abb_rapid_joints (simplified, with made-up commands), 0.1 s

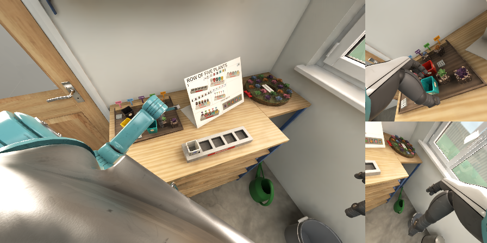R joints 25 50 -16 144 35 -113 61, 370 -291 293, 0 0 -100, 95 -31 0, 96, tips 15 -12 123, 21 106 124, 4 106 125. L joints 2 23 -4 119 -10 -102 70, 386 376 125, 5 -4 -100, -43 -90 2, 71, tips 15 -4 124, 21 -90 125, 4 -90 125. Torso joints 465. Base. Head 32 52. Camera 90 40 655, 53 33 -78, 53 -85 0
T_ROB_R: MoveAbsJ [25.0,50.1,-16.3,143.9,35.1,-112.7,60.8], v10, fine, tool0;
T_ROB_R: g_MoveTo 96.0;
T_ROB_R: Set_thumb [15.0,-12.1,123.1];
T_ROB_R: Set_index [21.2,105.7,124.2];
T_ROB_R: Set_middle [4.1,106.3,125.3];
T_ROB_L: MoveAbsJ [1.7,23.1,-4.0,119.2,-10.2,-101.6,70.2], v10, fine, tool0;
T_ROB_L: g_MoveTo 71.2;
T_ROB_L: Set_thumb [15.1,-3.8,124.2];
T_ROB_L: Set_index [20.7,-89.9,125.1];
T_ROB_L: Set_middle [3.9,-90.0,125.0];
Set_torso [464.8];
Set_base [0.0,0.0,0.0];
Set_head [32.1,51.7];

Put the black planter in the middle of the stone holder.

T_ROB_R: MoveAbsJ [25.1,50.1,-16.4,143.9,35.1,-112.8,60.8], v10, fine, tool0;
T_ROB_R: Set_thumb [15.0,-12.0,123.1];
T_ROB_R: Set_index [21.2,105.6,124.3];
T_ROB_L: MoveAbsJ [1.0,26.9,2.5,115.3,-5.9,-98.3,68.3], v400, fine, tool0;
T_ROB_L: g_MoveTo 71.7;
T_ROB_L: Set_thumb [15.0,-3.5,124.2];
T_ROB_L: Set_index [20.6,-90.4,125.0];
T_ROB_L: Set_middle [4.1,-90.4,125.0];
Set_base [-0.1,0.0,0.0];
Set_head [32.0,51.7];
